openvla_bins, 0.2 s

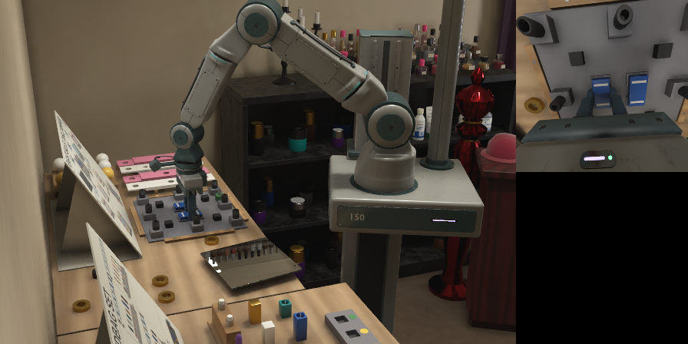R -180 109 1728, 0 93 37, -32 -35 88, 29. Base. Camera 760, 0 -93 -37

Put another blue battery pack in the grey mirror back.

128 128 128 128 128 128 94 128 128 128
